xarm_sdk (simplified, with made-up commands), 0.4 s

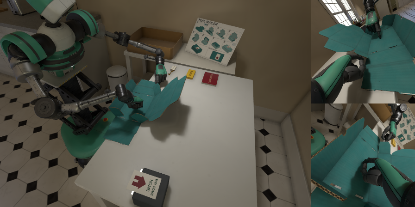R 554 -72 771, 11 -12 -99, -1 99 -12, 0, tips 33 78 94, 29 110 121, 5 41 64, -9 38 58, -22 38 55. L 576 235 766, 4 -29 -96, -50 83 -26, 0, tips 33 -78 94, 29 -109 121, 5 -40 64, -10 -38 59, -22 -37 54. Base. Camera 924 -642 1476, -28 67 -69, 92 39 1
right.set_servo_cartesian([553.8, -72.2, 770.9, -172.8, 5.9, -178.7])
right.set_gripper_position(0)
right.move_thumb(32.6, 78.4, 94.3)
right.move_index(28.8, 109.5, 121.4)
right.move_middle(5.3, 40.5, 64.2)
right.move_ring(-9.5, 37.8, 58.3)
right.move_little(-22.2, 37.6, 54.5)
left.set_servo_cartesian([575.7, 234.9, 766.0, -164.6, -6.5, -150.7])
left.set_gripper_position(0)
left.move_thumb(32.7, -78.2, 94.5)
left.move_index(28.6, -108.7, 121.4)
left.move_middle(5.2, -39.9, 63.6)
left.move_ring(-10.1, -37.8, 59.0)
left.move_little(-22.3, -37.3, 54.4)
base.move(0.0, 0.0, 0.0)

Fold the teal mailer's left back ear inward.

right.set_servo_cartesian([554.0, -73.2, 758.7, -169.9, 6.1, -178.8])
right.move_thumb(32.6, 77.9, 94.7)
right.move_index(27.0, 110.4, 121.3)
right.move_middle(5.3, 40.7, 64.4)
right.move_ring(-9.5, 37.8, 58.7)
right.move_little(-21.8, 37.5, 55.0)
left.set_servo_cartesian([553.1, 199.8, 787.9, -165.2, -1.2, -146.6])
left.move_thumb(32.6, -78.3, 94.4)
left.move_index(28.5, -109.1, 121.2)
left.move_middle(5.2, -39.9, 64.2)
left.move_ring(-10.2, -37.1, 59.4)
left.move_little(-21.9, -36.6, 54.5)
base.move(-0.1, -0.1, 0.0)
